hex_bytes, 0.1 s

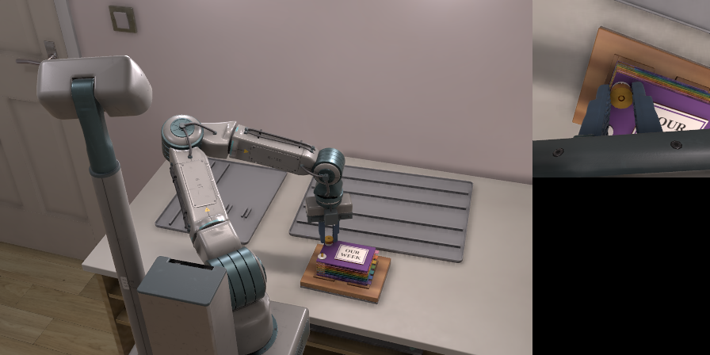R 83 1192 1348, -1 100 1, 100 1 8, 21. Base. Camera 1285, -4 59 80, 100 6 0

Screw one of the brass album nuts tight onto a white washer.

8038058007F3805A8FEAD800800800
